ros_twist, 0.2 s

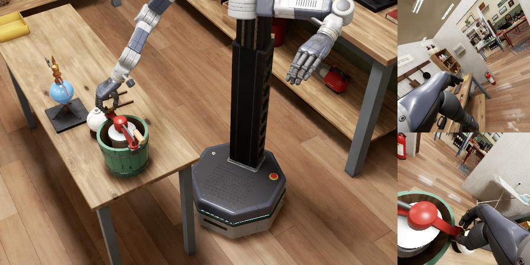R 503 -347 225, 0 0 -100, 77 -64 0, 19, tips 15 29 125, 23 63 125, 7 63 126, -10 40 66, -22 39 59. L 470 397 639, 46 -8 -88, -87 15 -47, 96, tips 15 12 123, 21 -106 124, 4 -106 125, -13 -107 122, -28 -104 102. Base. Camera 1650 742 1606, -61 -36 -71, -49 87 -2

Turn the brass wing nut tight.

right_twist: {linear: {x: 0.004, y: -0.008, z: 0.002}, angular: {x: -0.01, y: -0.01, z: -2.08}}
right_gripper: {position: 0.016}
right_thumb: {thumb_x: 0.000, thumb_y: 0.000, thumb_z: 0.000}
right_index: {index_x: 0.000, index_y: 0.000, index_z: 0.000}
right_middle: {middle_x: 0.000, middle_y: 0.000, middle_z: 0.000}
right_ring: {ring_x: 0.000, ring_y: 0.000, ring_z: 0.000}
right_little: {little_x: 0.000, little_y: 0.000, little_z: 0.000}
left_twist: {linear: {x: 0.002, y: 0.003, z: -0.001}, angular: {x: 0.00, y: 0.00, z: 0.00}}
left_gripper: {position: 0.096}
left_thumb: {thumb_x: 0.000, thumb_y: 0.000, thumb_z: 0.000}
left_index: {index_x: 0.000, index_y: 0.000, index_z: 0.000}
left_middle: {middle_x: 0.000, middle_y: 0.000, middle_z: 0.000}
left_ring: {ring_x: 0.000, ring_y: 0.000, ring_z: 0.000}
left_little: {little_x: 0.000, little_y: 0.000, little_z: 0.000}
cmd_vel: {linear: {x: 0.000, y: 0.000}, angular: {z: 0.00}}
